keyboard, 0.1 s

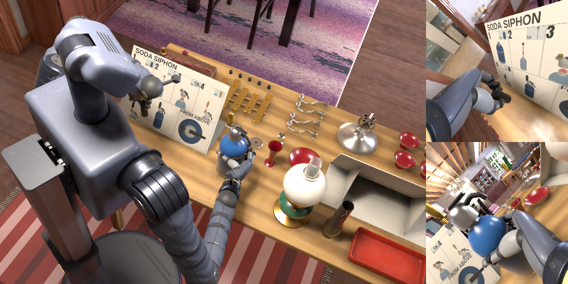R 179 1248 883, -33 13 93, 94 -1 33, 95, tips 16 -11 123, 21 99 125, 4 99 125, -12 98 121, -25 94 107. L -158 1199 1035, 1 100 0, 54 0 -84, 18, tips 15 -29 124, 24 -61 125, 7 -64 125, -10 -43 56, -22 -42 51. Base. Camera 1392, 7 81 59, 100 -8 0

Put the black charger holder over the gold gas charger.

R> x15 L> d17 r12 s7 q1 x15 thumb 0 3 2 index 0 -2 1 middle 0 -2 1
